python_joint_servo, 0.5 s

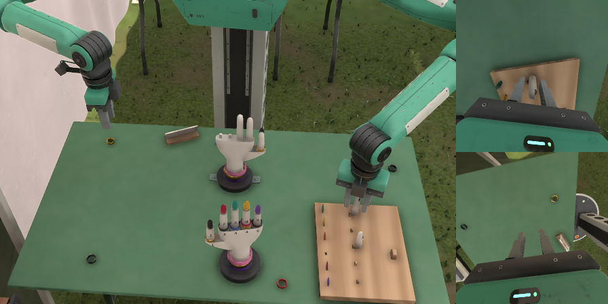R joints 70 62 -81 129 -102 89 -28, 434 -259 178, -1 1 -100, -100 -8 1, 31. L joints 77 64 -106 105 -104 66 -148, 510 377 52, 0 1 -100, 24 97 1, 32. Torso joints 668. Base. Camera 1388 207 1094, -69 -12 -71, -16 99 -1
right.servo_j([1.215, 1.075, -1.410, 2.244, -1.788, 1.546, -0.496])
right.gripper.move(0.031)
left.servo_j([1.346, 1.113, -1.843, 1.839, -1.816, 1.152, -2.587])
left.gripper.move(0.032)
torso.move(0.668)
base.move(0.000, 0.000, 0.000)

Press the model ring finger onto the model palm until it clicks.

left.servo_j([1.346, 1.113, -1.843, 1.839, -1.815, 1.152, -2.588])
left.gripper.move(0.000)
